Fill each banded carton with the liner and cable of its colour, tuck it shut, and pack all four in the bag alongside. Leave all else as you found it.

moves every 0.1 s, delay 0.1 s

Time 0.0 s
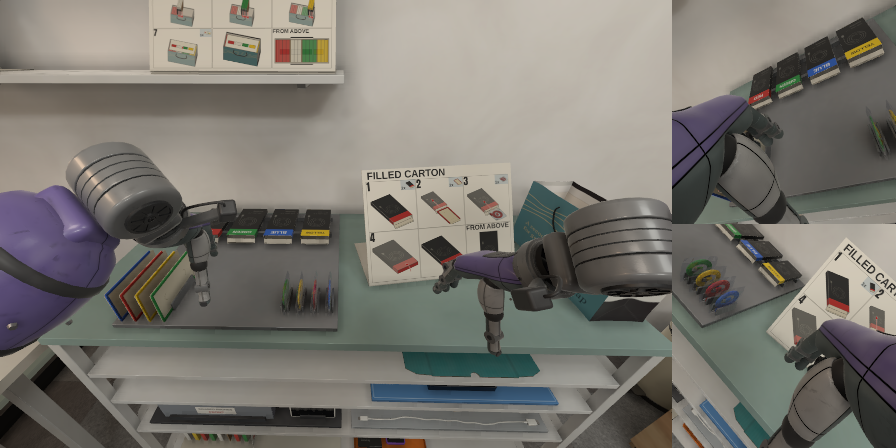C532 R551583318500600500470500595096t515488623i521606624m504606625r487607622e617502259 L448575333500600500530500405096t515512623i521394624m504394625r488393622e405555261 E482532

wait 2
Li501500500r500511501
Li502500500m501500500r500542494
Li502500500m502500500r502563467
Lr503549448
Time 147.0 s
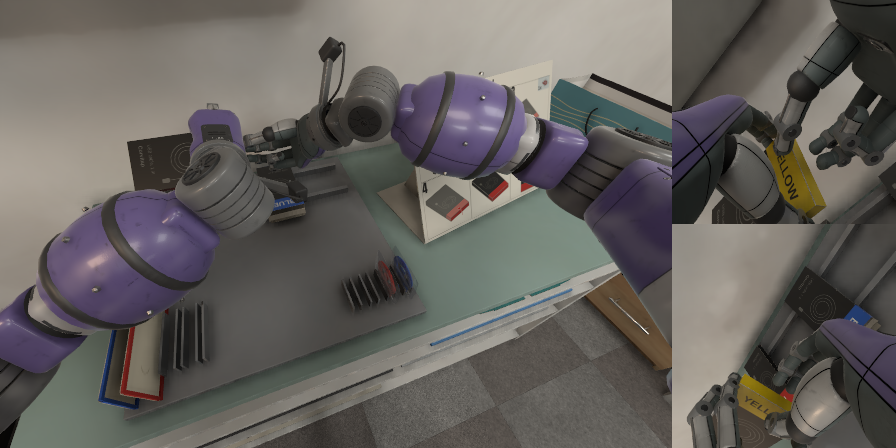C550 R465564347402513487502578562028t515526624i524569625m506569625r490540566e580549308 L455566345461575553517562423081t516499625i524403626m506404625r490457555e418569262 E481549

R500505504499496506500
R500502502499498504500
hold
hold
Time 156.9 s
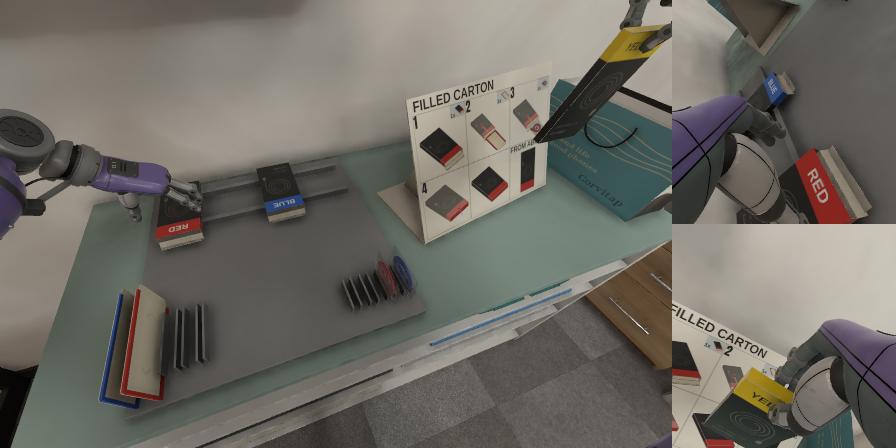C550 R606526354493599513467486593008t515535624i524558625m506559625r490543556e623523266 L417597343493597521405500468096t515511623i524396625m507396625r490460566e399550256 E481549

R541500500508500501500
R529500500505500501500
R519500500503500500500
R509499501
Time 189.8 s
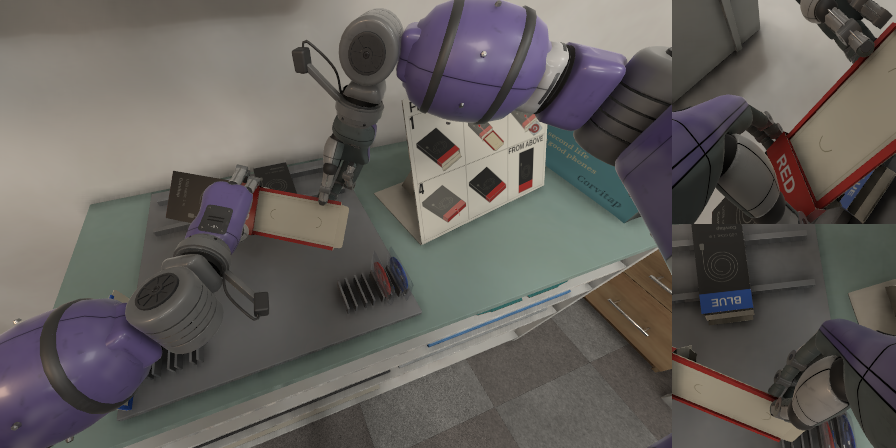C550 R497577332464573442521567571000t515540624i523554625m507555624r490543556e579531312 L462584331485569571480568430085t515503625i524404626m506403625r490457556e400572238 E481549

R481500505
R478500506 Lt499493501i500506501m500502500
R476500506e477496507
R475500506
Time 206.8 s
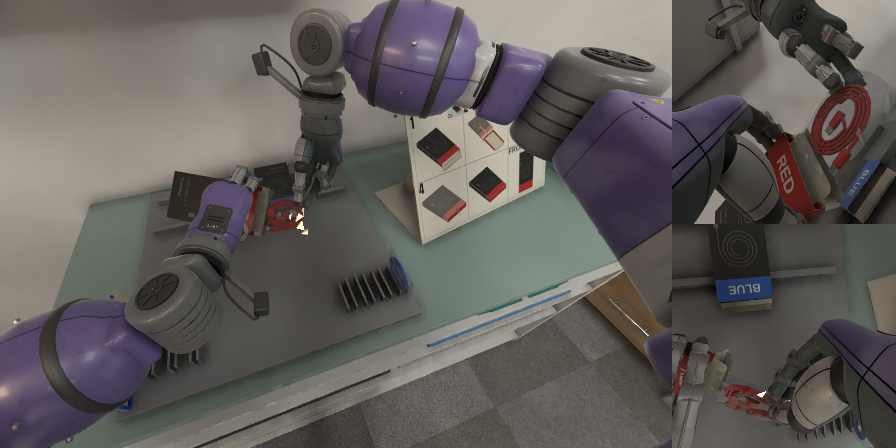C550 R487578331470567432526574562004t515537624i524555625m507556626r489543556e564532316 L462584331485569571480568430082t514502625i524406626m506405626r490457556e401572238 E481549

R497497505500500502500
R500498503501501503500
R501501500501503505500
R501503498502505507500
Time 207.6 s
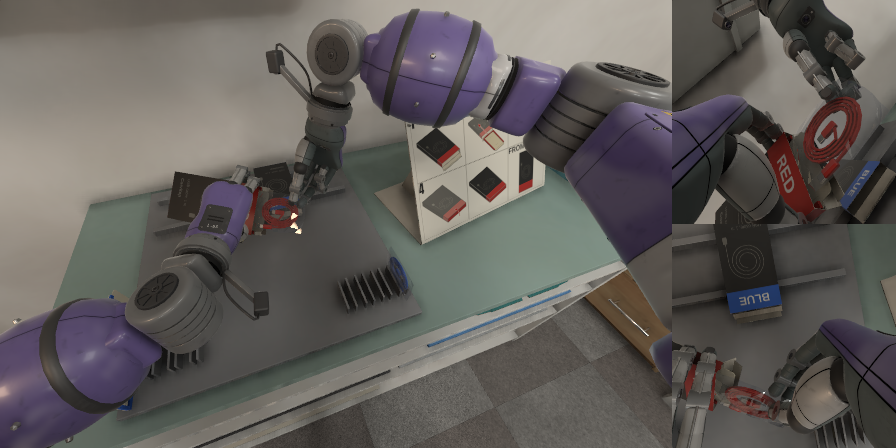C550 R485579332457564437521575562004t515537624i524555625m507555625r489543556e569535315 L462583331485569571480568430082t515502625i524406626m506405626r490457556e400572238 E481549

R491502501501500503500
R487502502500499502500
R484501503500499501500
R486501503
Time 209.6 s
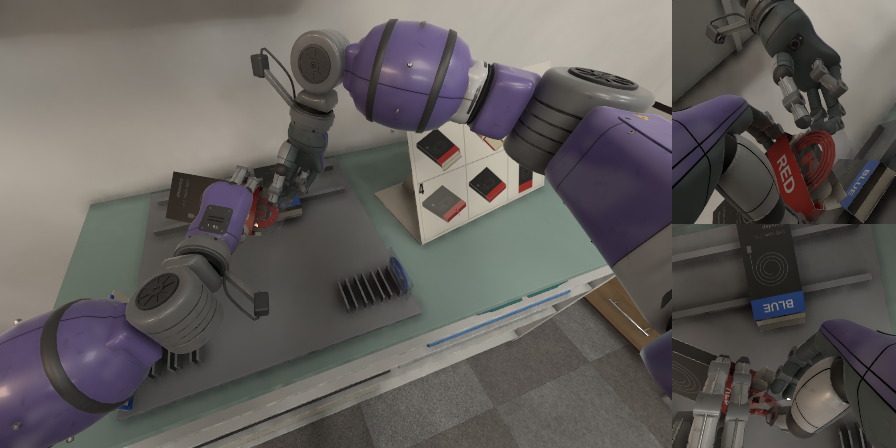C550 R477580333454563437516576563015t515531624i523561625m507561625r489542557e564536316 L462584331485569571480568430082t515502625i524406626m506405626r490457556e401572238 E481549

Ri500502500r500499506
R503500499i500498500r500499505
R508500498
R515500496
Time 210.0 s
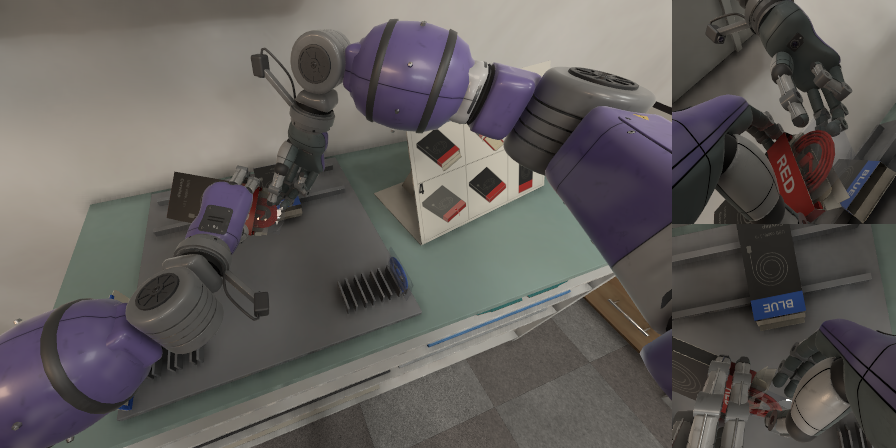C550 R477580333454563437516576563023t515528624i523567625m506565625r490540564e564536316 L462584331485569571480568430082t515502625i524406626m506405626r490457556e401572238 E481549

R521500495r500500501
R520500495
R516500496499501500500t500498500i500501500m500502500
R508499500500502502500t500497500i500503500m500503500 L499499501500499500500
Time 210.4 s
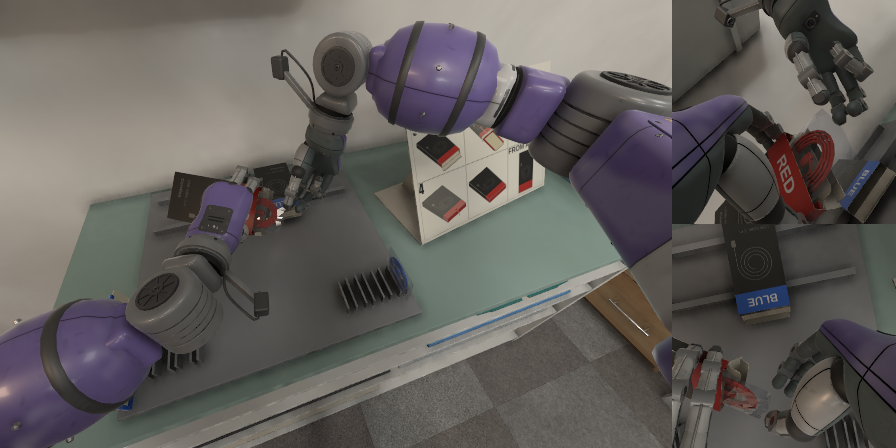C550 R484580331454563437517576563022t515528624i523566625m506565625r490540566e572536314 L462584331485569571480568430082t515502625i524406626m506405626r490457556e400572238 E481549

R502498505500504505500 L499497503500498500500
R499496510501507508500 L499494505499496500500
R498495513501511511500 L498492507499493500500
R498494516502513513500 L497488509499491500500
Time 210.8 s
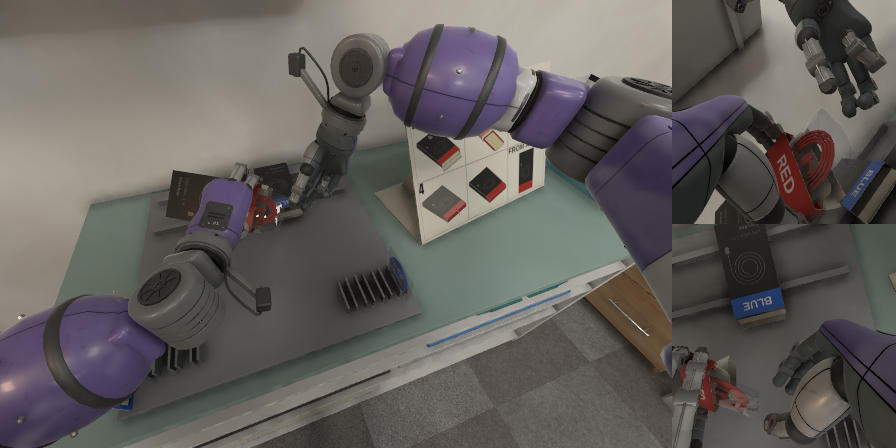C550 R486579333446560441515576563028t515525624i523568625m506568625r490540566e576537312 L462583332483569570483568429082t515502625i524406626m506405626r490457556e402572240 E481549

R497494516502513514500 L497486511499490500500
R497494516502512514500 L496485512499490500500
R497495515501512514500e513505493 L495486512498490501500
R497495515501513514500e513504493 L495485512498489501500
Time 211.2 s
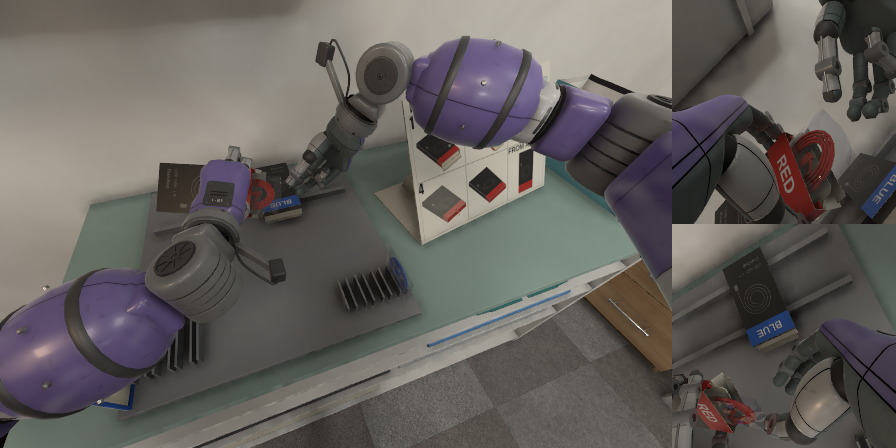C550 R484576340426548454512577562028t515525624i523568625m506568625r490540566e582540309 L460577336474570566493567426082t515502625i524406626m506405626r490457556e407573247 E481549

R497495516502513514500 L496485512499489500500
R496495516502513513500 L497485512499489500500e515494521
R496495516501513513500 L496485512499489501500
R495495514501512513500 L496487511499491501500
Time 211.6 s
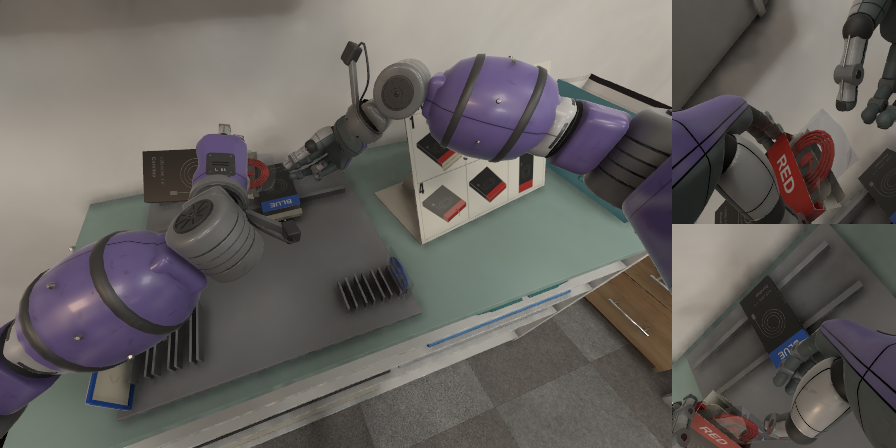C550 R482573348410533470508578562028t515525624i523568625m506568625r490540566e587543306 L457571341464572559505565424082t515502625i524406626m506405626r490457556e413571256 E481549

R495496514502512513500 L496489510499492500500
R491497510502509510500 L497491507499493500500
R486498504501506507500 L499494504499495500500
R480499500 L499496503
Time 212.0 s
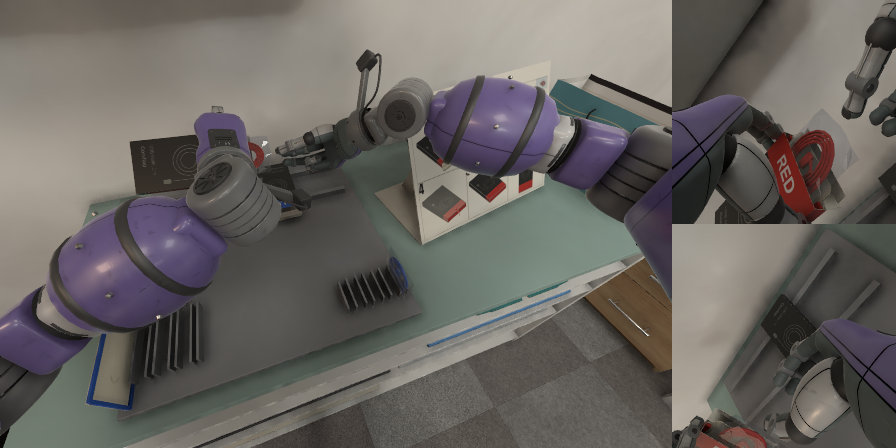C550 R479571354402517486504578563028t515525624i523568625m506568625r490540566e588546305 L456566345457573553514564424082t515502625i524406626m506405626r490457556e418569262 E481549

R477500497
R478500495500501500500
R480500495
R483500496
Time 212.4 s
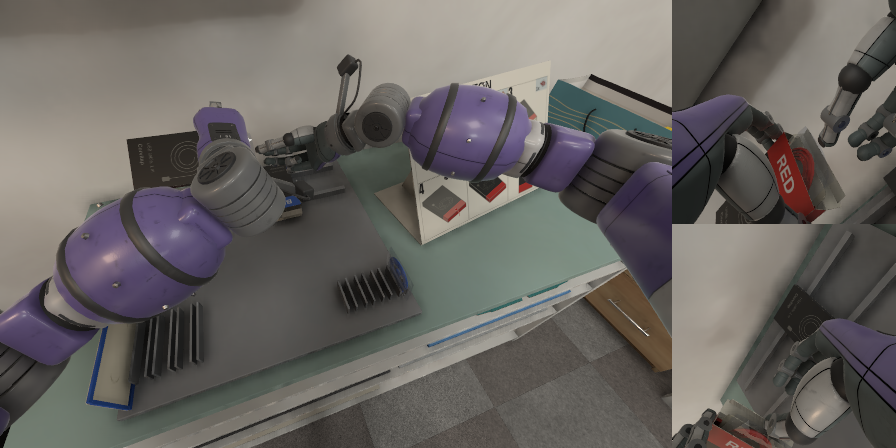C550 R470570353402514489503577563028t515525624i523568625m506568625r490540566e583548307 L455565346456573552516563424082t515502625i524406626m506405626r490457556e420569263 E481549

R487500497 Lt499483501
R491499497
R494499498
R500499499
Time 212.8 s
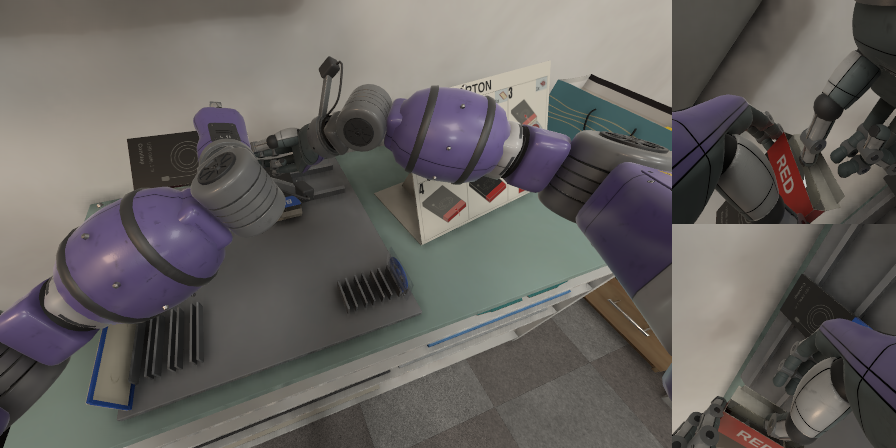C550 R464570352402514489504578563028t515525624i523568625m506568625r490540566e578549309 L455565346456573552515563424082t514502624i524406626m506405626r490457556e420569263 E481549

R507500502e506495499
R511501503 Lt502483502
R510501502
R506501501
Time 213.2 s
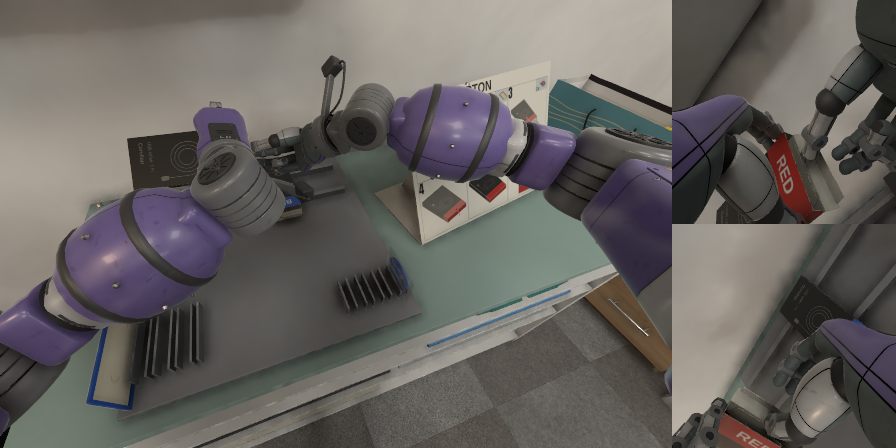C550 R466570352402514489504577563028t515525624i523568625m506568625r490540566e579548309 L455565346456573552515563424082t514502625i524406626m506405626r490457556e419569263 E481549

R502500501
hold
hold
R498497497500502497500
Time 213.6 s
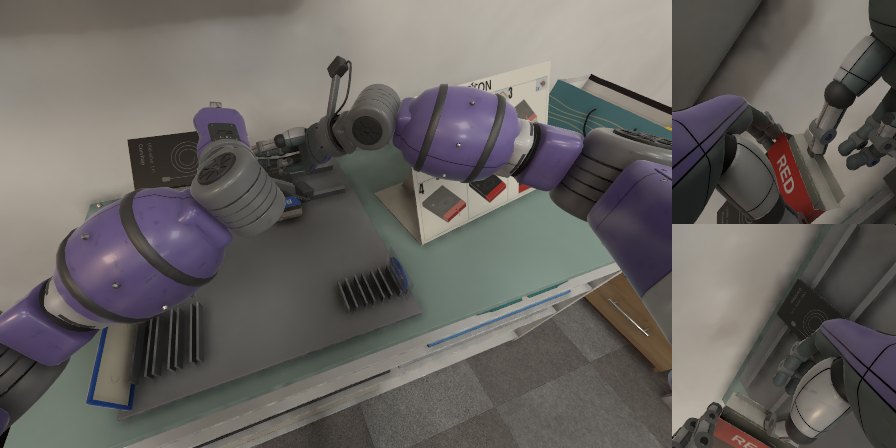C550 R467570353402514489504578563028t515525624i523568625m506568625r490540566e581548308 L455565346456573552515563424082t515502625i524406626m506405626r490457556e419569263 E481549

R495494494501504494500 Lt501475501i499515501m499510500
R491491491501505493500 Lt501473501i499516501m499511500
R488491491501506493500 Lt501471500i499517501m500512500
R486493492501504495500 Lm500512499
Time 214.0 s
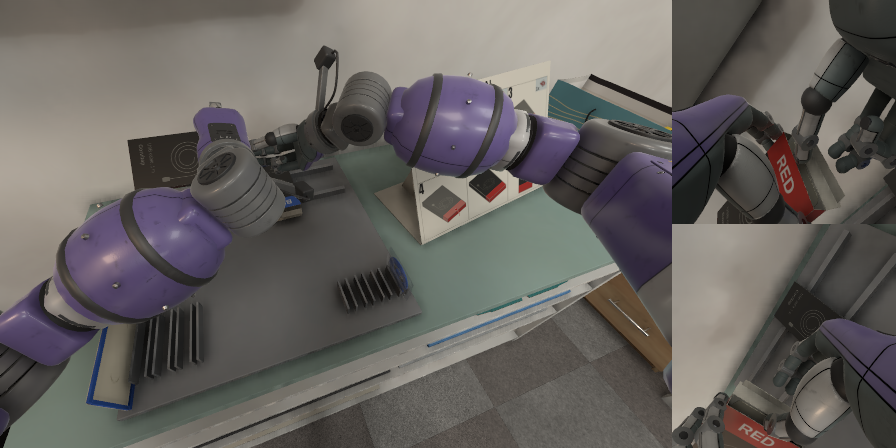C550 R465568350402521495513576563028t515525624i523568625m506568625r490540566e579546310 L455565346456573552515563424081t515502625i524406626m506406626r490457556e419569263 E481549

R486496493
R491496495
R498495496
R504495497
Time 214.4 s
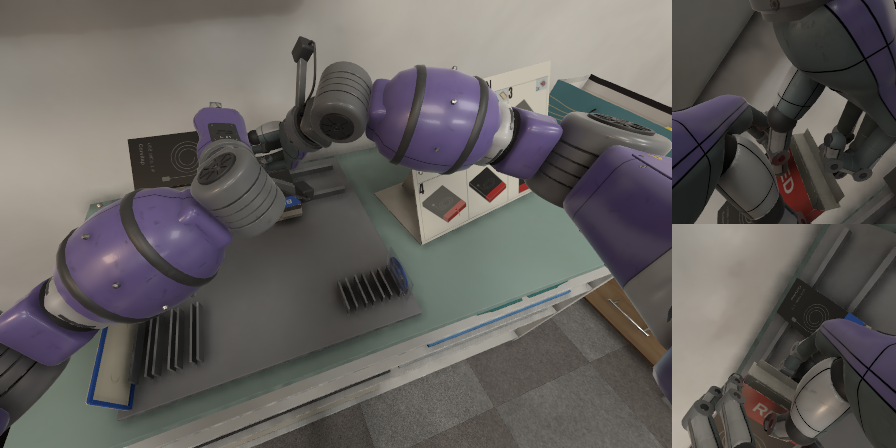C550 R460566348403525498518575563028t515525624i523568625m506568625r490540566e573546312 L455565346456573552515563424081t514502625i524406626m506406626r490457556e420569263 E481549

R507496498
R507497499i500499500
R506497499
R505499500
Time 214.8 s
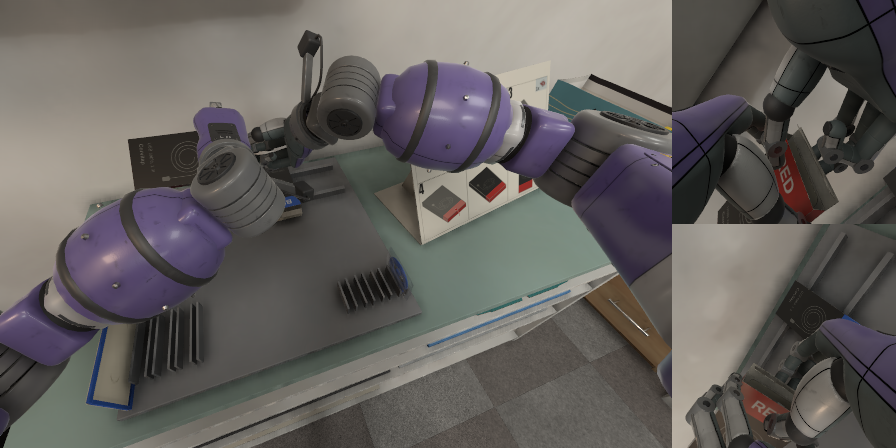C550 R463564347403525497517575563028t515525624i523568625m506568625r490540566e575545311 L455565346456573552515563424081t514502625i524406626m506406626r490457556e419569263 E481549

R505500501t500503500i500498500m500497500
R506502503t500505500i500496500m500495500e505497499
R507504505i500496500m500495500e506497498
R508505506499499501500t500504500i500496500m500495500
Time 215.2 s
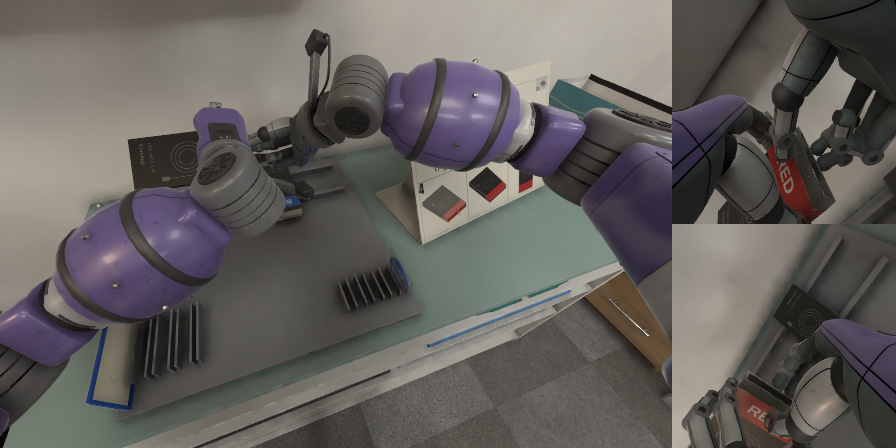C550 R465565347403525497517575563022t515529624i524566625m506565625r490540566e578544311 L455565346456573552515563424081t514502625i524406626m506406626r490457556e419569263 E481549

R508505505499498503500t499500500i500501500m500499500
R506504504499496506500t500507498i500497499m500496498r500500499 Lt503472500
R503502503499494508500t500501500i500498500m500499500r500499500
R502501502498495507500t500505499i500498500m500497499r500500499
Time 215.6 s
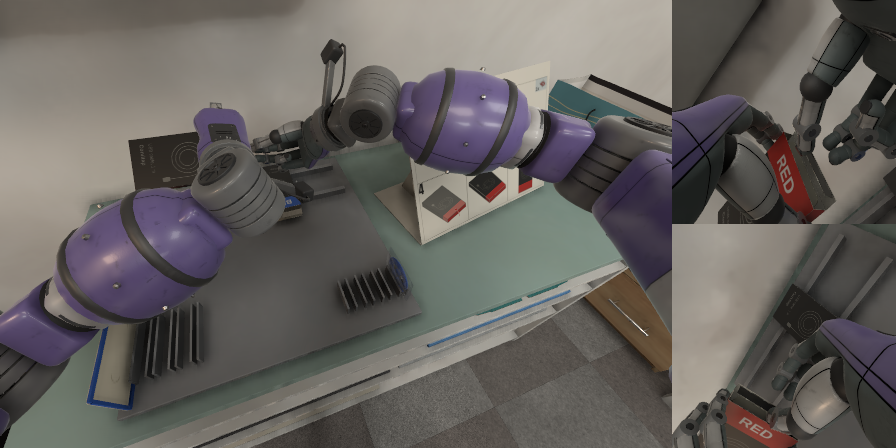C550 R468566349402519493510577563013t515533623i524563625m506560624r490540566e581545309 L455566346456573552515563424081t515502625i524406626m506406626r490457556e419569263 E481549

R501501501499496505500t501513496i499494499m500493498r500501498
Rt500499501i500499501m500501501r500500501
Rt500501500i500499500m499500500r500500501
Rt499492502i501502500m500504501
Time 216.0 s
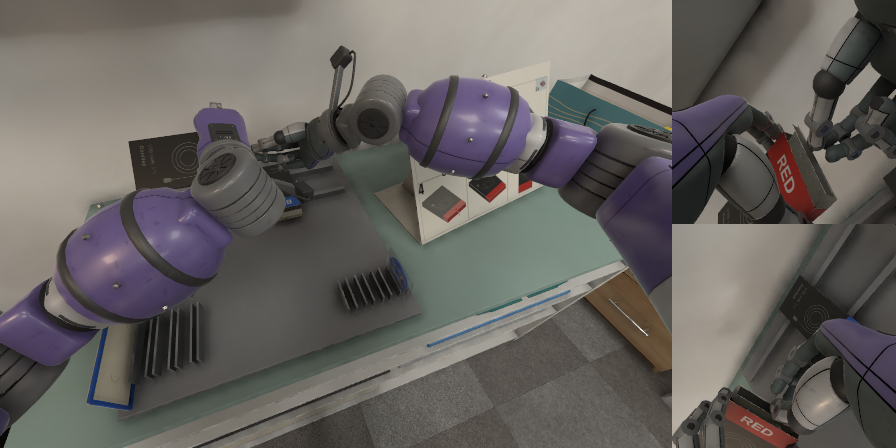C550 R468566350402513488502578562007t515537623i523560625m506559625r490540566e583547308 L455566346456573552515563424081t516502625i524406626m506406626r490457556e419569263 E481549

Ri500501500
Rt500496501 Lt500472499
R499499499
R498498498500500499500
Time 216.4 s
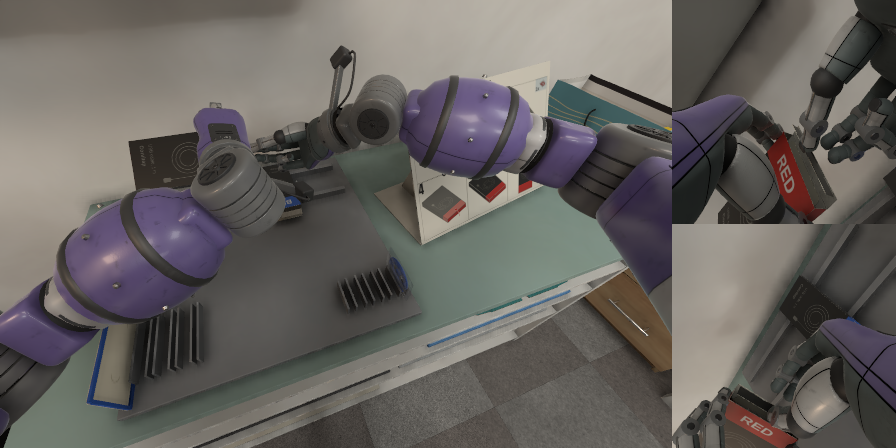C550 R468566350402513488502578562013t515533624i523561625m506560625r490540566e583547308 L455566346456573552515563424081t516502625i524406626m506406626r490457556e419569263 E481549

R495498498
R494499498500500499500
R494501500
R494502500
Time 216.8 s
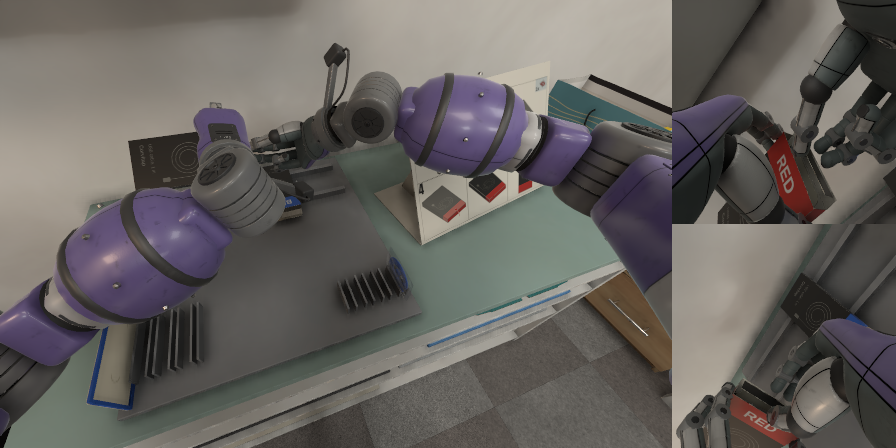C550 R466566349402514488503578562013t515533624i523561625m506560625r490540566e581547309 L455566346456573552515563424081t515502624i524406626m506406626r490457556e419569263 E481549

R495502500
R497502501
R499501501
hold
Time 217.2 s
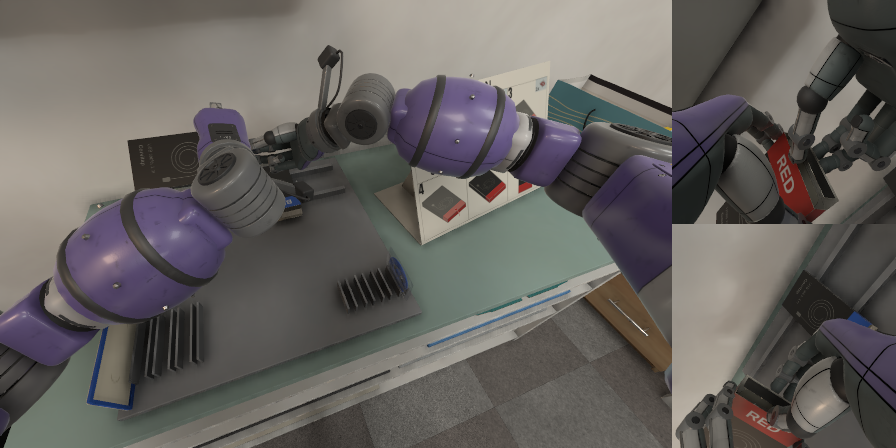C550 R464567349402514488503578562013t515532624i523561625m506560625r490540566e579547309 L455566346456573552515563424080t515502624i524406626m506406626r490457556e419569263 E481549

Rt500503500i500497500m500498500
Rt500505500i500495500m500496500
Rt500505500i500495500
Rt500504500i500495500m500496500
